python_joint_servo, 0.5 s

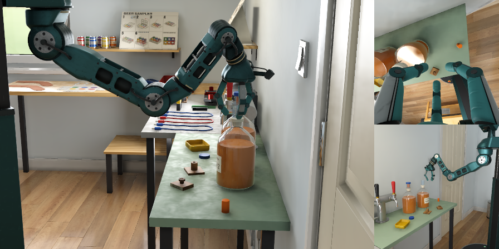R joints 39 56 87 31 -110 155, 530 -290 271, 0 4 -100, -99 -10 -1, 43, tips 0 -29 152, 26 15 152, -26 15 152. Torso joints 582. Base. Camera -386 -1397 573, 54 81 -23, 83 -55 1
arm.servo_j([0.681, 0.972, 1.522, 0.540, -1.921, 2.710])
arm.gripper.move(0.043)
arm.move_thumb(0.000, -0.029, 0.152)
arm.move_index(0.026, 0.015, 0.152)
arm.move_middle(-0.026, 0.015, 0.152)
torso.move(0.582)
base.move(0.000, 0.000, 0.000)

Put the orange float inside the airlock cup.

arm.servo_j([0.814, 0.745, 1.561, 0.565, -1.805, 2.505])
arm.gripper.move(0.022)
arm.move_thumb(0.000, -0.023, 0.151)
arm.move_index(0.018, 0.011, 0.151)
arm.move_middle(-0.019, 0.011, 0.150)
